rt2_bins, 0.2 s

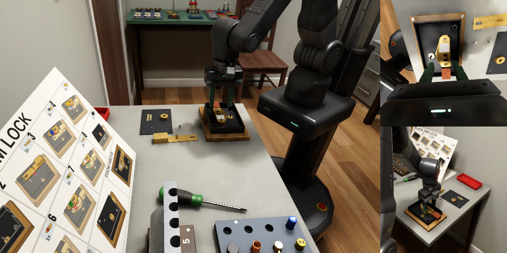R 424 -83 71, 0 0 -100, 88 -48 0, 48. Base. Camera 942 434 489, -50 -65 -58, -81 59 3

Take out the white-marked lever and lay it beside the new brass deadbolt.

0 128 128 127 128 128 128 144 128 128 128
